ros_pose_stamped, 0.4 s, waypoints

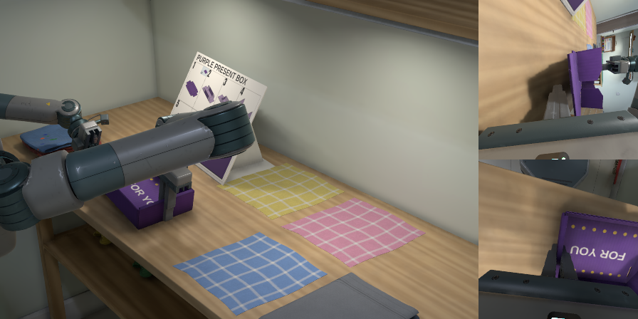R 529 -123 818, 3 24 -97, 12 96 24, 9. L 559 148 825, -10 -86 -50, -6 -50 87, 0. Base. Camera -564 -1524 1754, 64 65 -41, 71 -71 -3
right_pose: {position: {x: 0.5294, y: -0.1233, z: 0.8182}, orientation: {x: 0.060, y: 0.991, z: 0.123, w: 0.006}}
right_gripper: {position: 0.0087}
left_pose: {position: {x: 0.5595, y: 0.1483, z: 0.8246}, orientation: {x: 0.865, y: -0.050, z: -0.028, w: 0.499}}
left_gripper: {position: 0.0000}
base: {forward: 0.0000, left: 0.0000, turn_left: 0.000}

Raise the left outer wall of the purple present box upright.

right_pose: {position: {x: 0.5291, y: -0.1227, z: 0.8184}, orientation: {x: 0.060, y: 0.993, z: 0.100, w: 0.007}}
right_gripper: {position: 0.0016}
left_pose: {position: {x: 0.5597, y: 0.1480, z: 0.8267}, orientation: {x: 0.866, y: -0.048, z: -0.031, w: 0.496}}
left_gripper: {position: 0.0027}
